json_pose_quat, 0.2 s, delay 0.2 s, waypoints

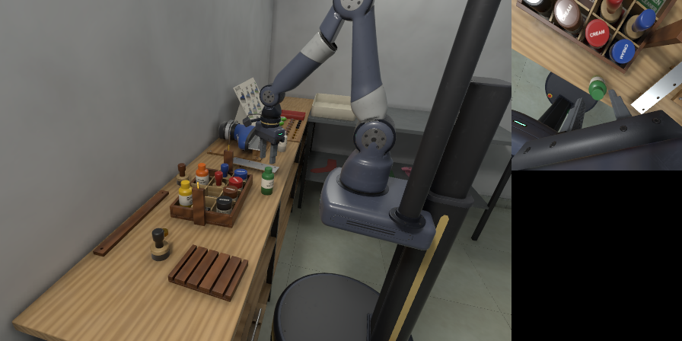R 391 -10 149, 0 0 -100, 83 -55 0, 46. Base. Camera 121 884 564, 29 -84 -45, -93 -35 5
{"arm": {"position": [0.391, -0.010, 0.149], "rotation": [0.001, -0.881, -0.472, -0.001], "gripper": 0.046}, "base": [0.000, 0.000, 0.000]}

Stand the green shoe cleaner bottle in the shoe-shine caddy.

{"arm": {"position": [0.384, -0.018, 0.141], "rotation": [-0.001, -0.882, -0.471, 0.003]}}
